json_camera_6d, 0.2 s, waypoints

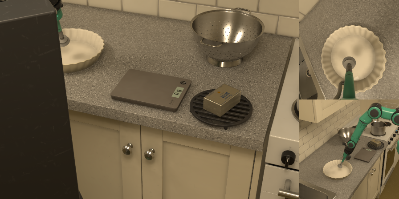R -286 -193 1648, 6 51 86, 63 65 -43, 40. Camera 857, -1 -82 -57
{"arm": {"position": [-0.286, -0.193, 1.648], "rotation": [0.774, -0.565, 0.287, 0.631, 0.646, -0.429], "gripper": 0.040}}

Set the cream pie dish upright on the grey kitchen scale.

{"arm": {"position": [-0.285, -0.190, 1.651], "rotation": [0.774, -0.563, 0.290, 0.631, 0.644, -0.433], "gripper": 0.040}}
